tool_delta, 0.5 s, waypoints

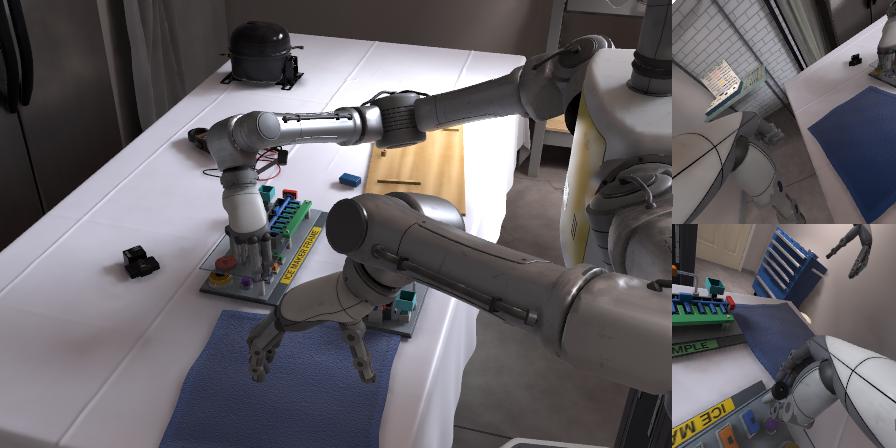R -145 803 1103, 0 100 0, 23 0 -97, 30, tips 15 27 134, 25 73 135, 6 73 135, -11 43 71. L -28 619 658, 0 100 0, 99 0 -15, 104, tips 9 10 133, 25 -112 135, 6 -113 135, -11 -113 131. Base. Camera 875, 0 54 84, 100 1 0

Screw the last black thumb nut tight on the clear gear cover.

R500500500500500500491t501504500i500496500m500494500r500500500 L500500500500500500500 B500500500
